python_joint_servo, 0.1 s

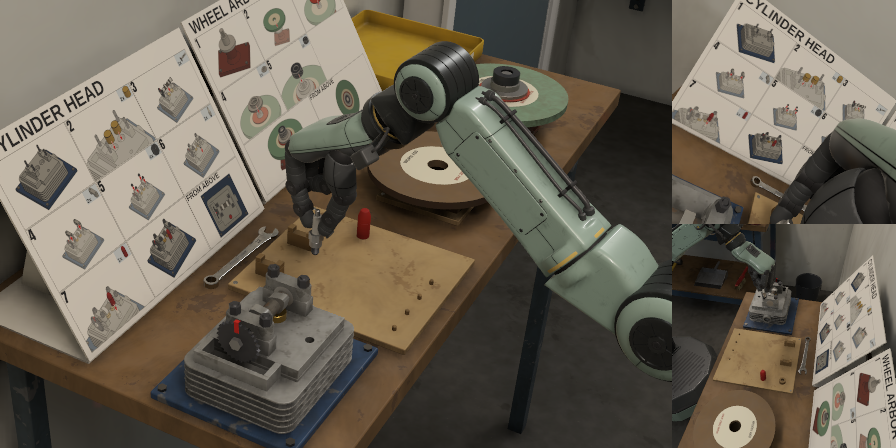R joints -10 14 110 -3 -85 3, 644 113 184, 5 0 -100, 99 12 5, 0, tips 20 44 149, 22 68 150, 8 54 76, -13 51 68. Torso joints 774. Camera -163 904 918, 59 -60 -55, -69 -72 5
arm.servo_j([-0.183, 0.251, 1.928, -0.049, -1.484, 0.049])
arm.gripper.move(0.000)
arm.move_thumb(0.020, 0.044, 0.149)
arm.move_index(0.022, 0.068, 0.150)
arm.move_middle(0.008, 0.054, 0.076)
arm.move_ring(-0.013, 0.051, 0.068)
torso.move(0.774)

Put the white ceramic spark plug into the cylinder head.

arm.servo_j([-0.255, 0.219, 2.020, -0.050, -1.549, 0.060])
arm.move_thumb(0.021, 0.055, 0.146)
arm.move_index(0.024, 0.058, 0.146)
arm.move_ring(-0.013, 0.050, 0.068)
